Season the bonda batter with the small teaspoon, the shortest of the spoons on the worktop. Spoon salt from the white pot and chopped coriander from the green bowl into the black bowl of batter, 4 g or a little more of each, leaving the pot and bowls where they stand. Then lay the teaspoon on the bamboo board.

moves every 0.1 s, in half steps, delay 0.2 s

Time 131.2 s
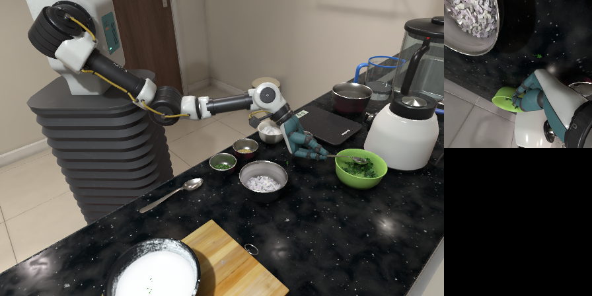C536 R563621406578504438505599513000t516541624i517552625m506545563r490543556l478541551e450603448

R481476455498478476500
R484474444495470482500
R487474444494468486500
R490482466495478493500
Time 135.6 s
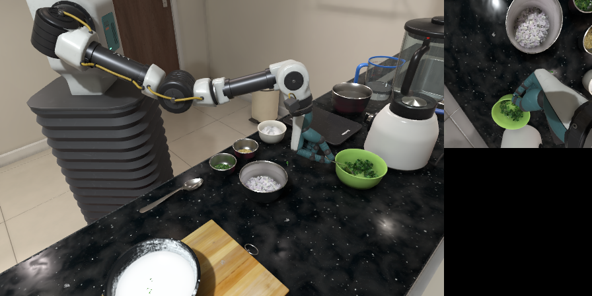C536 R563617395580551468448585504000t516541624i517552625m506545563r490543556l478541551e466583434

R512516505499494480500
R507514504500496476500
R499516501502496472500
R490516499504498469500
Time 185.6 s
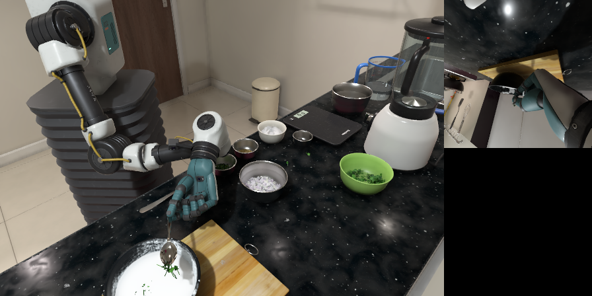C536 R469609343453486413525592471000t514541624i517552625m506545563r490543555l478541551e417615407

R507496498500502421500
R509496503498500419500t505521491
R509494503498500419500
R506492503498500419500
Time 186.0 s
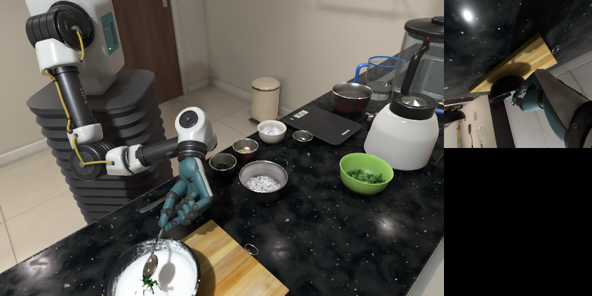C536 R470610342450513415568567470000t514541624i517552625m506545563r490543555l478541551e408613399

R501490501498500419500
R501490501498500419500
R500490503497500421500
R500490503498498422500
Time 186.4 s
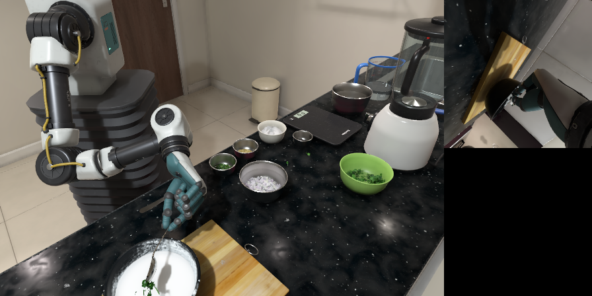C536 R471610341467540414594513470000t515541624i517552625m506545563r490543555l478541551e391608388

R502490504499498431500
R503492503500498456500
R503498503501500482500
hold
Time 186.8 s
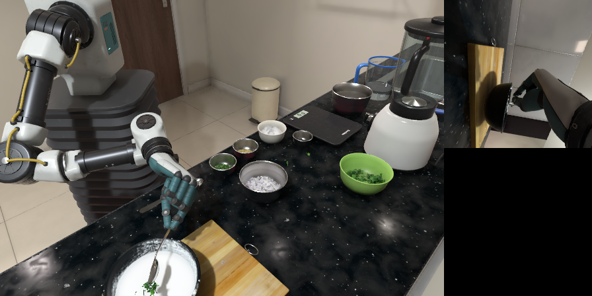C536 R472609342485548414593477471000t515541624i517552625m506545563r490543555l478541551e378597379

R500498503500502500500
hold
hold
hold
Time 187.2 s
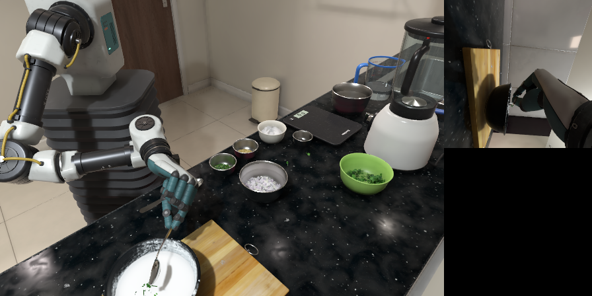C536 R472609342486549414592475471000t515541624i517552625m506545563r490543555l478541551e378597379

hold
hold
R504498501
hold
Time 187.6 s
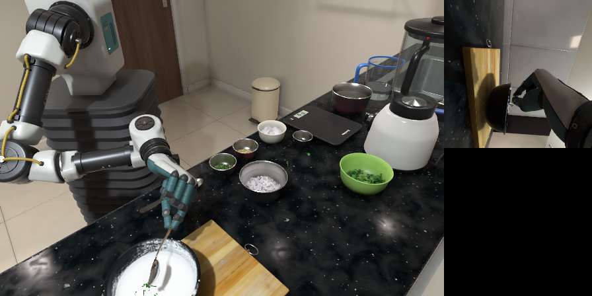C536 R472609342486549414592475471000t515541624i517552625m506545563r490543555l478541551e378597379

hold
hold
R496490502496500472500
R492484503495498444500
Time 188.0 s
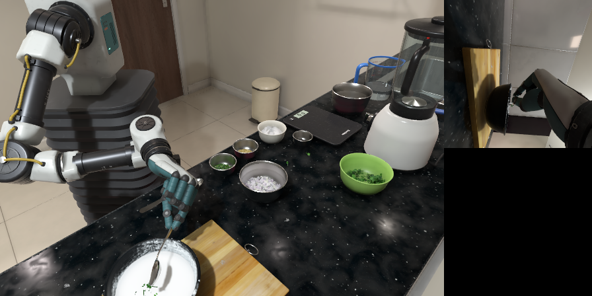C536 R473610342486549414592475471000t515541624i517552625m506545563r490543555l478541551e379597379

R489482503497496429500
R489480503499496431500
R494486503500498450500
R500492503501500479500
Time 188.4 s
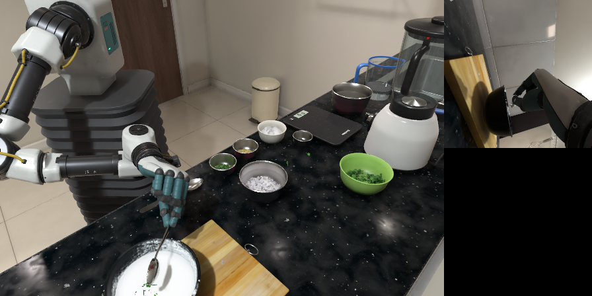C536 R471607342508549413574439473000t515541624i517552625m506545563r490543555l478541551e372586372

R506500503502502518500
R511504502502502554500
R511508502503502573500
R510508501502502578500
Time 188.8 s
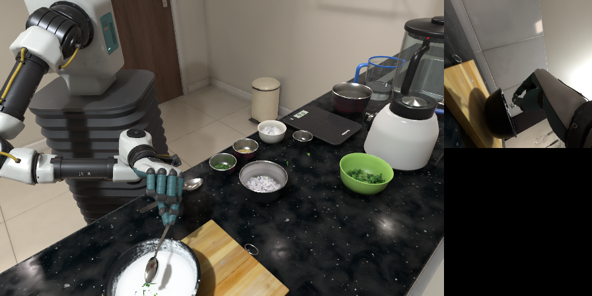C536 R472607341505550413578444472000t515541624i517552625m506545563r490543555l478541551e373587372

R509506503502502578500
R506504503502502578500
R504504504500500579500
R502504504500498582500
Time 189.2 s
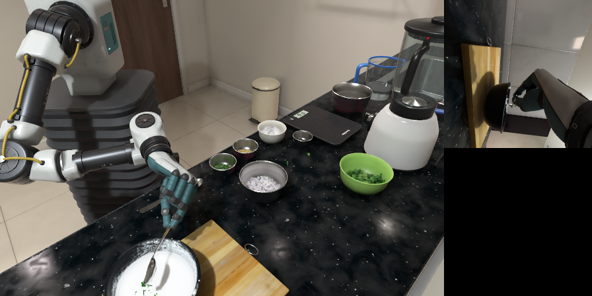C536 R472608341476546414595492469000t515541624i517552625m506545563r490543555l478541551e383601381

R499504504502498589500
R496502502502500595500
R493500502502500598500
R490498505501500599500
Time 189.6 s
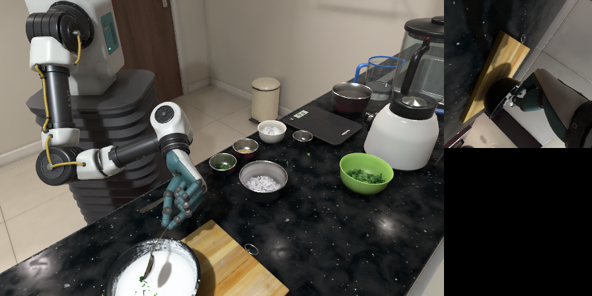C536 R471609341455526415583547470000t515541624i517552625m506545563r490543555l478541551e402611394

R489496506500498600500t505522491
R502492518499490595500
R540486551496468578500
R580480582494446554500
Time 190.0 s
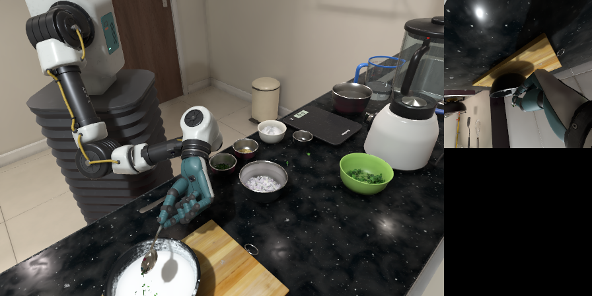C536 R470608343450492414535589471000t515541624i517552625m506545563r490543555l478541551e417614405

R611476600494430527500
R627476601497424509500
R635482595499422501500
R641488587500422500500
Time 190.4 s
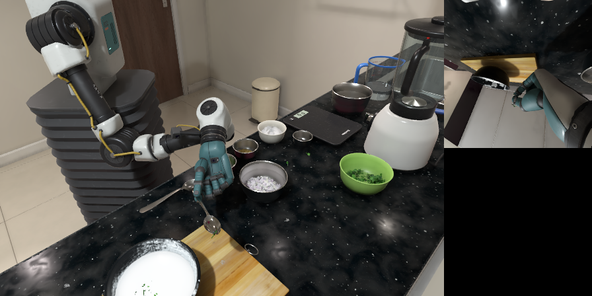C536 R492604360495480402523595480000t515541624i517552625m506545563r490543555l478541551e423619426

R646494578502422504500
R649496575505422513500
R646498572511428532500
R641500571515438552500
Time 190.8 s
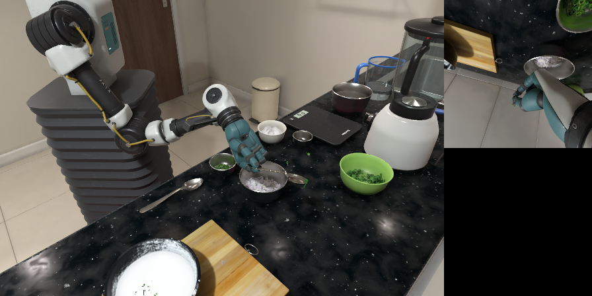C536 R523603377545483413525597494000t515541624i517552625m506545563r490543555l478541551e429618438

R623498562515452566500
R605498554515460572500
R579496541512470563500
R562496533510476551500
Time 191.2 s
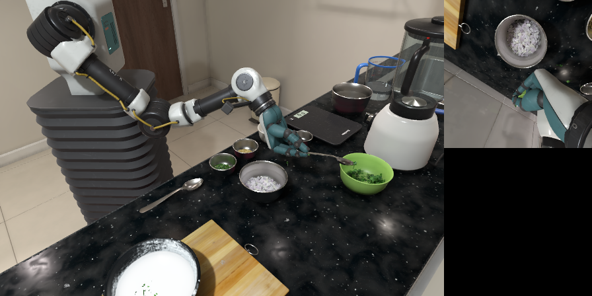C536 R550605391573516434484598506000t515541624i517552625m506545563r490543555l478541551e452602441

R551496528507482542500
R536494520505488530500
hold
hold
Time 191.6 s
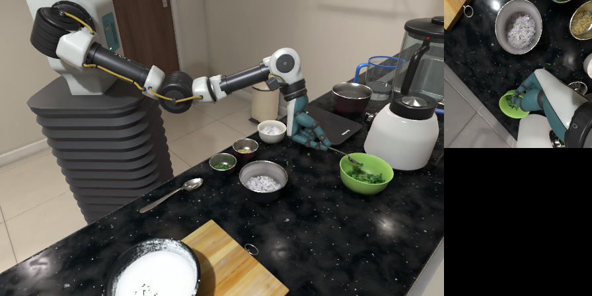C536 R561606397572543446453588507000t515541624i517552625m506545563r490543555l478541551e467582441

R496496502
hold
R499496501500498500500
hold
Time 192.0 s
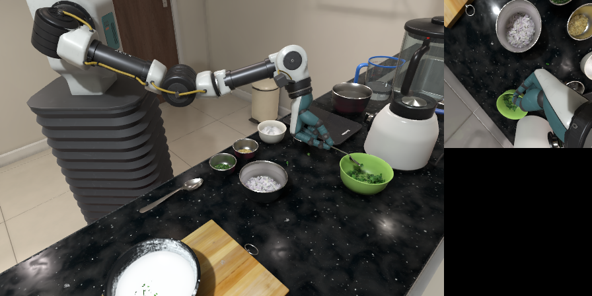C536 R561606397572544446453588507000t515541624i517552625m506545563r490543555l478541551e467581441

R499496501
hold
hold
hold
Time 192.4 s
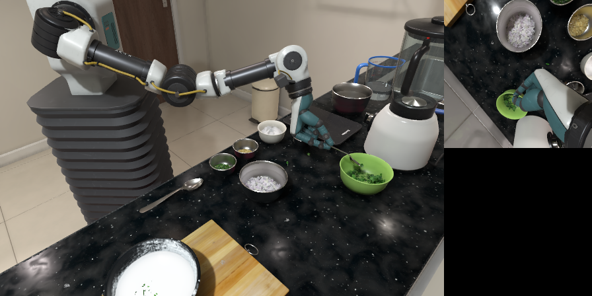C536 R562606397572544447452588507000t515541624i517552625m506545563r490543555l478541551e467581440

hold
hold
hold
R499502486489492503500
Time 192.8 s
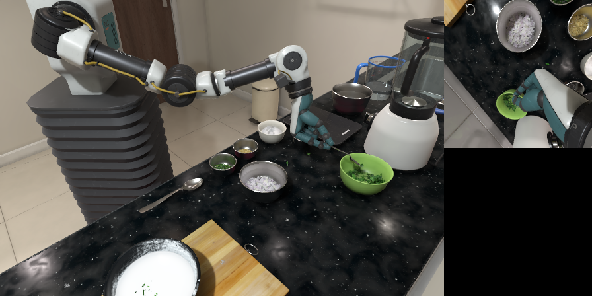C536 R561606397572544447452588507000t515541624i517552625m506545563r490543555l478541551e467581440

R502508469479484505500
R503514456472478507500
R504512455472478507500
R503512462476480508500
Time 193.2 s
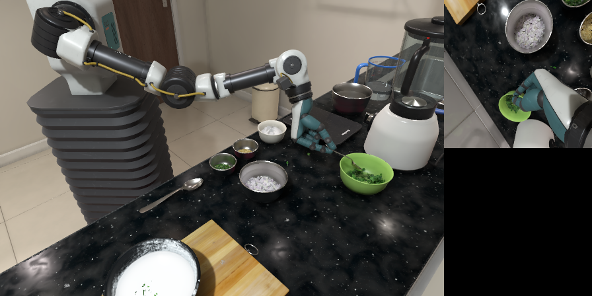C536 R562608392576540449450586492000t515541624i517552625m506545563r490543555l478541551e466583439

R503512473482486508500
R504516487492492509500t506522490
R506518497495496509500
R507520504492494503500
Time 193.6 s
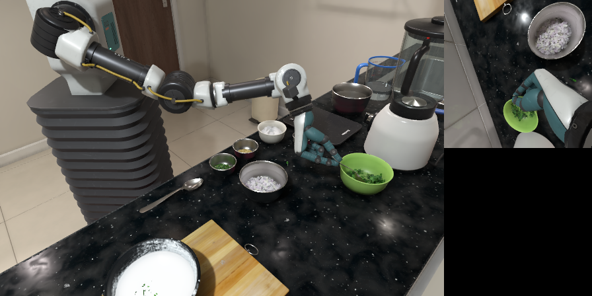C536 R564611385579538452446581476000t515541624i517552625m506545563r490543555l478541551e466583436

R509520508484488496500
R509518508480484489500
R507518510477480484500
R508514515481484482500
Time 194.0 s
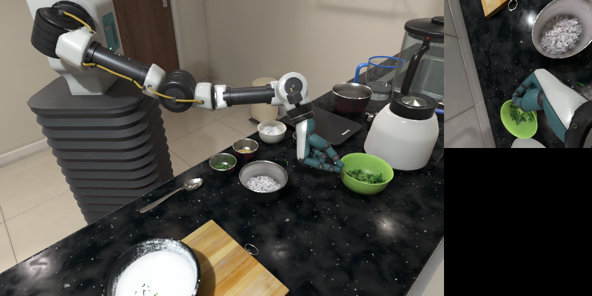C536 R566616386584531455451579463000t516541624i517552625m506545563r490543555l478541551e465585437

R509512522487488482500
R511508526494494483500
R510508528498498485500
R508506529502500483500
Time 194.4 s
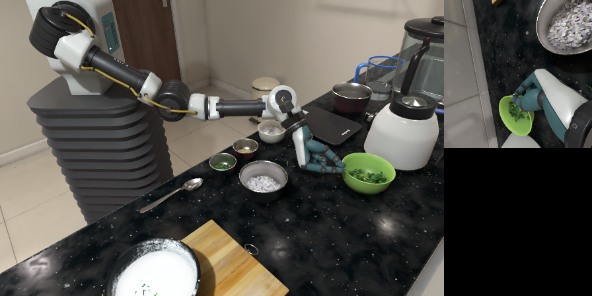C536 R569619390589519459462580453000t516541624i517552625m506545563r490543555l478541551e460592439

R508504529506502481500
R508500527513506483500
R507496522520510481500
R502494518526512481500
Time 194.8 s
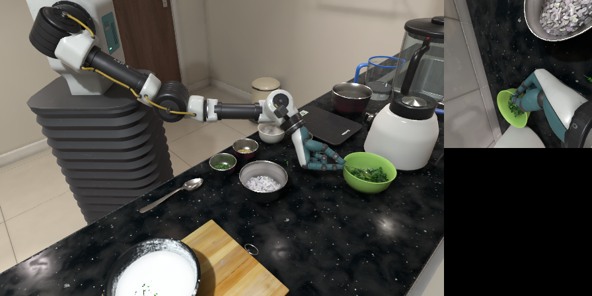C536 R571620395590510458471586458000t516541624i517552625m506545563r490543555l478541551e459593441

R496496516529514483500
R493496513530514482500
R495498512529512480500
R495502509527510476500
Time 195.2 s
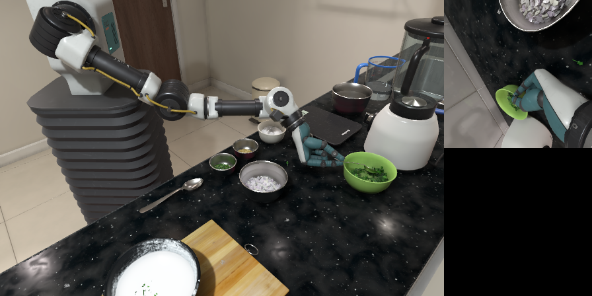C536 R571620398587507451480595478000t516541624i517552625m506545563r490543555l478541551e459593443

R493502507526508475500
R492504503526508475500
R492502503524506474500
R487498502522506471500
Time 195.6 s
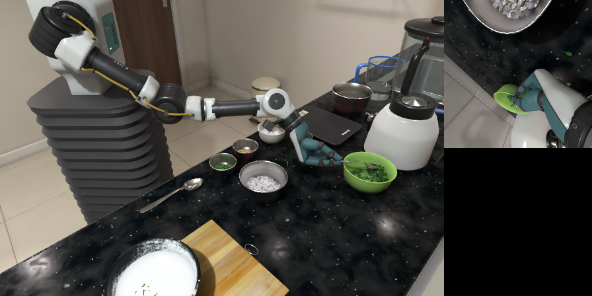C536 R570621399585503447495600498000t516541624i517552625m506545563r490543555l478541551e456597442

R482494499517502467500
R477486492513498466500
R477478484507494466500
R478462471499486472500
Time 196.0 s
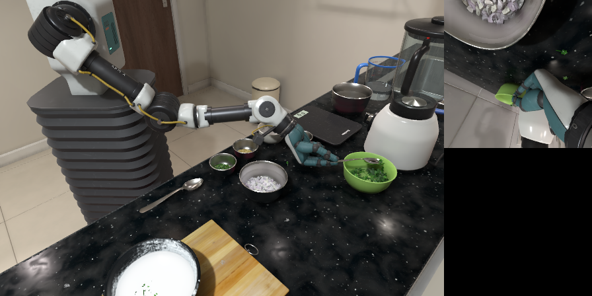C536 R567620398583492445517598511000t516541624i517552625m506545563r490543555l478541551e449605441

R479452461491480481500
R486462471491486489500
R494480489494494495500
hold
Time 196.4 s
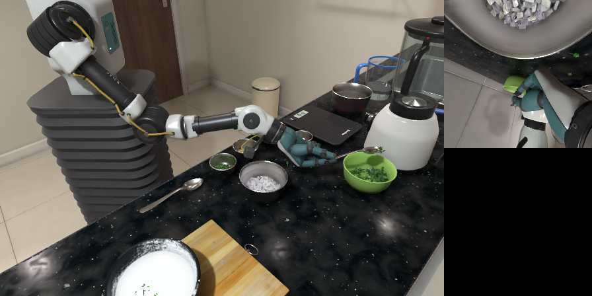C536 R563612391586478454530595511000t516541624i517552625m506545563r490543555l478541551e442610435

hold
hold
hold
hold
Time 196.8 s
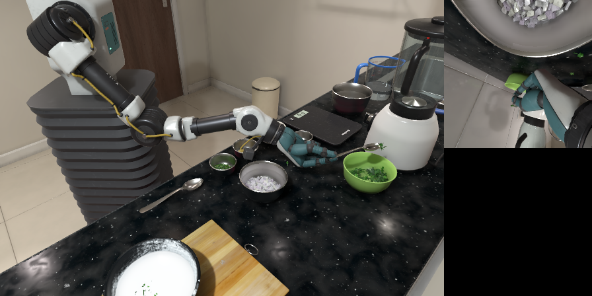C536 R564612392586477455531595510000t516541624i517552625m506545563r490543555l478541551e441610435

R496496502
hold
hold
hold
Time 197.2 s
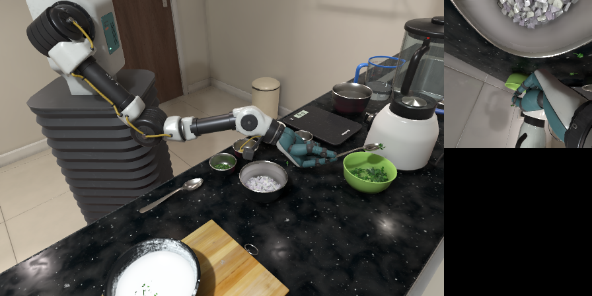C536 R563612392586477455530595510000t516541624i517552625m506545563r490543555l478541551e441610435

R499488504498500523500
R499480507497500544500
R500470511498500555500
R501474514498502558500
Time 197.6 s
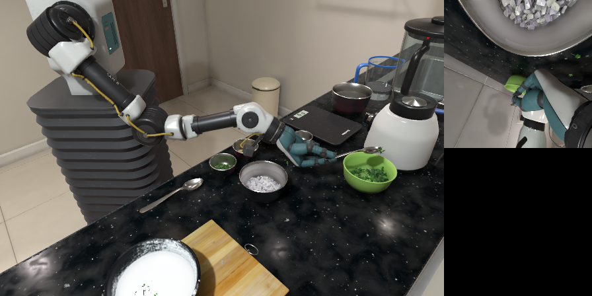C536 R563611392589489455517598509000t516541624i517552625m506545563r490543555l478541551e445608435

R502472513497502560500t504522491
R502472513497500560500
R502472510497500557500
R502474510496502554500
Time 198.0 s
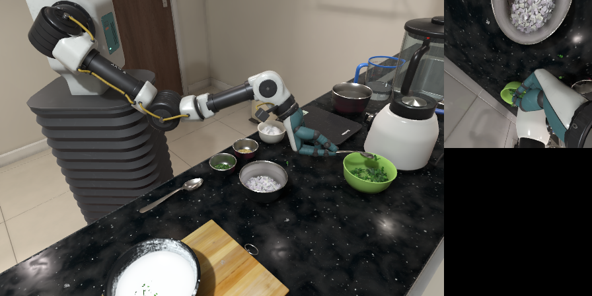C536 R564608394586524454476597507000t515541624i517552625m506545563r490543555l478541551e458594437

R500482508497502535500
hold
hold
R497494500
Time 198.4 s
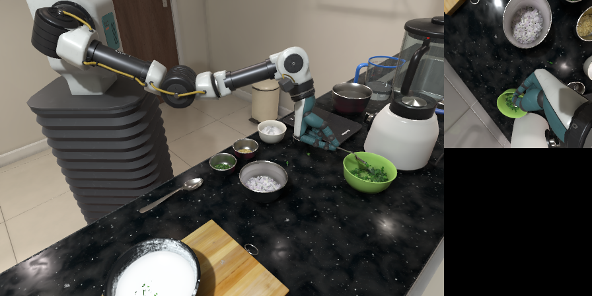C536 R564606395577544453453588505000t515541624i517552625m506545563r490543555l478541551e467581438

hold
R499496501500500500500
hold
hold
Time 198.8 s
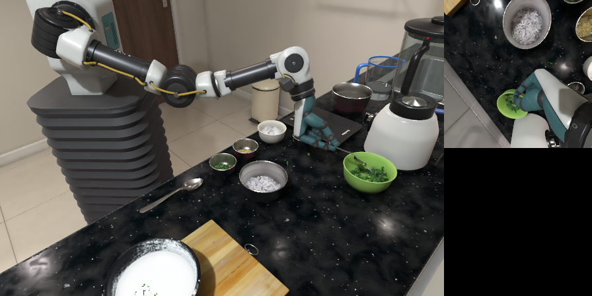C536 R564606395577544453453588505000t515541624i517552625m506545563r490543555l478541551e467580438

hold
hold
hold
hold
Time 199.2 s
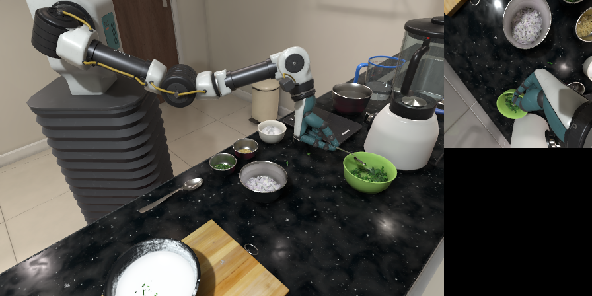C536 R564606395577544453453588505000t515541624i517552625m506545563r490543555l478541551e467580438

hold
R501512484500494506500
R507526469500490508500
R507530471499492507500
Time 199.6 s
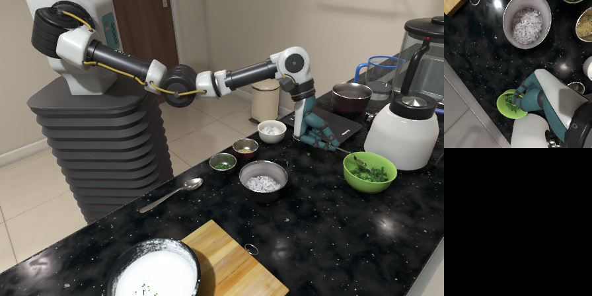C536 R564607394577545454451587505000t515541624i517552625m506545563r490543555l478541551e468580437

R505524488499496504500
R501522501499498504500
R502518504
R503520506500500497500
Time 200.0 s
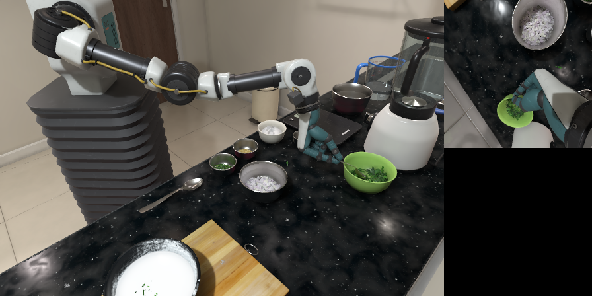C536 R566613390576548457447585502000t515541624i517552625m506545563r490543555l478541551e469576435

R507520504503500491500
R509520503502500486500
R511518502502500483500
R513516504502498483500
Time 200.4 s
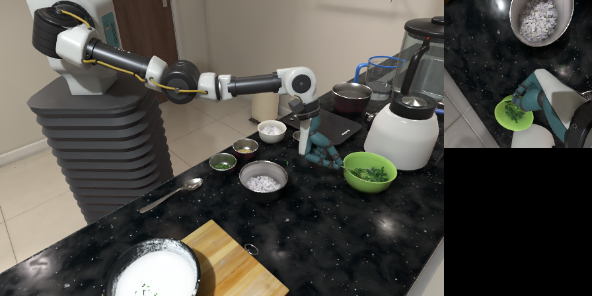C536 R568618391578545457451587503000t515541624i517552625m506545563r490543555l478541551e469577434

R512514505504498481500
R503514503505500474500
R492516500504500469500
R483516501507502466500
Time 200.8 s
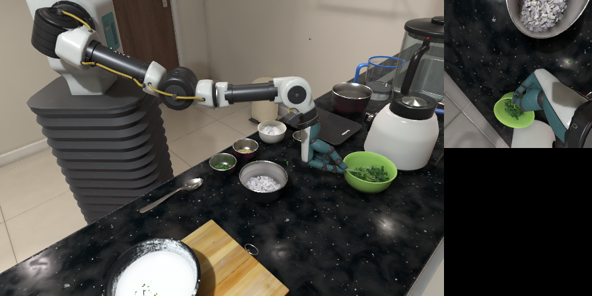C536 R571621391584535459464593505000t515541624i517552625m506545563r490543555l478541551e466583434

R480514501511502464500
R483512501519504468500
R486510501523506469500
R492502503522506474500
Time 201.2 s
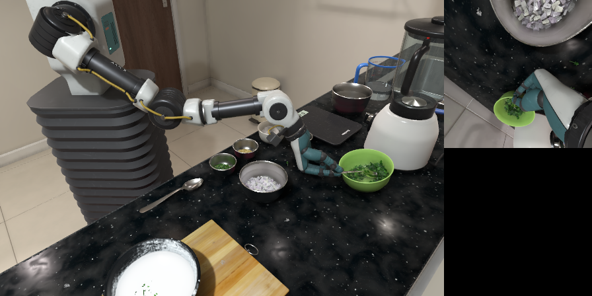C536 R568624391590518459487598514000t515541624i517552625m506545563r490543555l478541551e455598433

R496500504516504474500
R502488504507502471500
R503484503497502468500
R500478500485500469500
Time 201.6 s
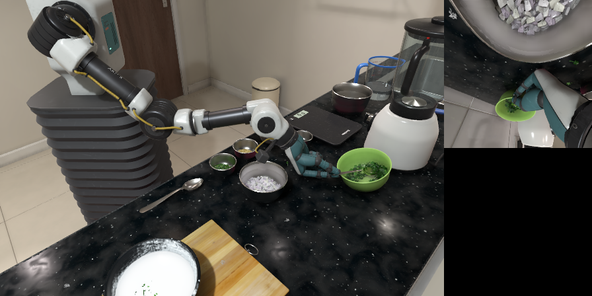C536 R567624391590506458506596526000t515541624i517552625m506545563r490543555l478541551e449604431

R496474502475498474500
R490454507479504478500
R488438513488510481500
R491448513494510486500
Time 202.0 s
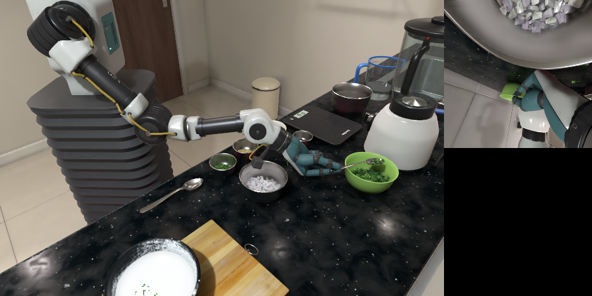C536 R567618391589484458524596514000t515541624i517552625m506545563r490543555l478541551e444608433

R495476509
hold
hold
hold
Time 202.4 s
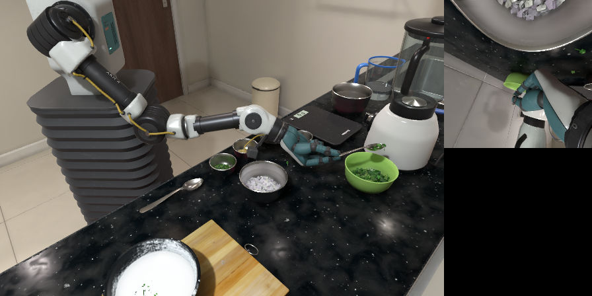C536 R566612393586478454530595510000t515541624i517552625m506545563r490543555l478541551e444609435

hold
hold
hold
hold
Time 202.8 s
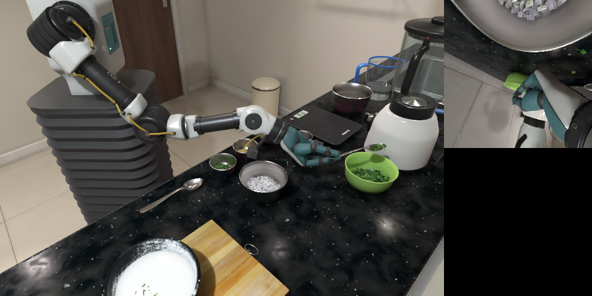C536 R566612392586478455530595510000t515541624i517552625m506545563r490543555l478541551e444609435

R497490503499502521500
R495482506499502543500
R495474509498502552500
R496478510498502555500
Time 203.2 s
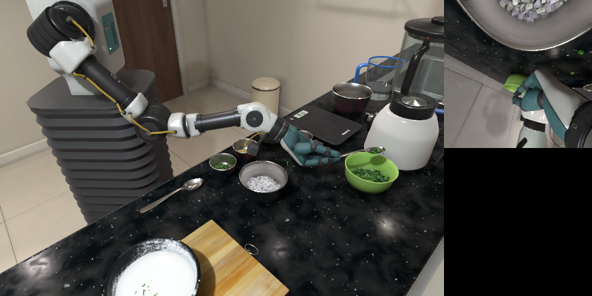C536 R566611393588489454517598510000t515541624i517552625m506545563r490543555l478541551e447606436

R496478510498502555500
R497476509498504555500
R496478507498504555500t505522490i504479490
R496480507498504552500
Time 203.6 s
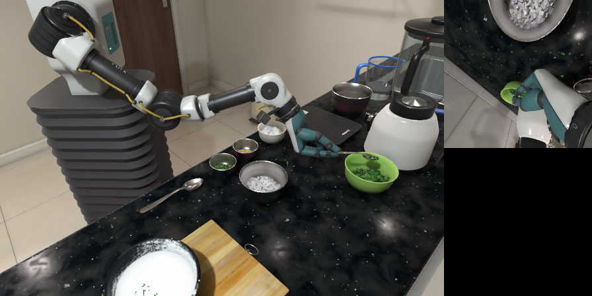C536 R565609394585522453479598507000t515541624i517552625m506545563r490543555l478541551e458594437

R496486507498502534500
R496490504501502514500
hold
hold
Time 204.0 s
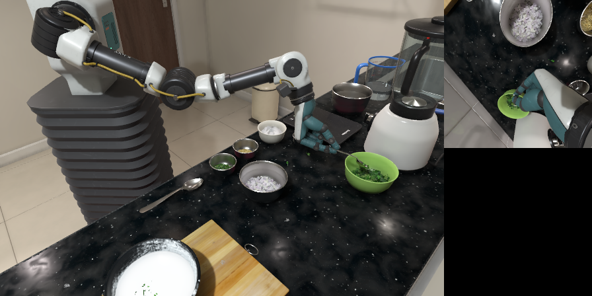C536 R564608395576542451456589507000t515541624i517552625m506545563r490543555l478541551e467582438

hold
hold
hold
R500496503
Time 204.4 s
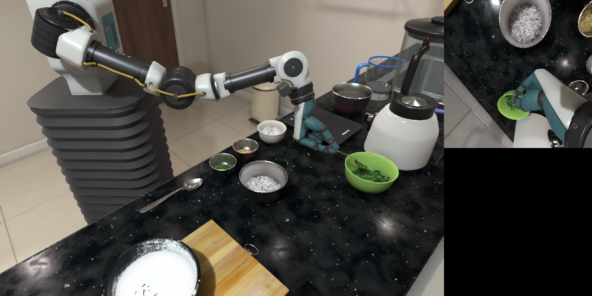C536 R564608395576542451456589508000t515541624i517552625m506545563r490543555l478541551e467582438

hold
hold
R497496503
hold
